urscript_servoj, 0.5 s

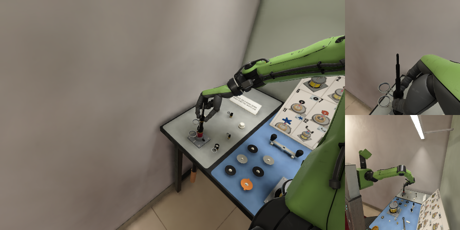R joints -37 117 92 44 120, 463 -360 125, -22 48 -85, 89 45 2, 5, tips 19 33 124, 19 61 125, 6 45 63, -10 43 56. Torso joints 605. Base. Head -27 44. Camera 123 -65 566, 64 -32 -70, -46 -89 -2
servoj([-0.6483, 2.0434, 1.6040, 0.7648, 2.1004])
rq_move(241)
set_thumb([0.019, 0.033, 0.124])
set_index([0.019, 0.061, 0.125])
set_middle([0.006, 0.045, 0.063])
set_ring([-0.010, 0.043, 0.056])
set_torso([0.605])
set_base([0.000, 0.000, 0.0000])
set_head([-0.4788, 0.7662])

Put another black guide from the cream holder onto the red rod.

servoj([-0.6600, 2.0155, 1.6265, 0.7042, 2.1005])
rq_move(255)
set_thumb([0.022, 0.056, 0.115])
set_index([0.020, 0.038, 0.115])
set_ring([-0.010, 0.042, 0.056])
set_base([0.000, 0.000, 0.0003])
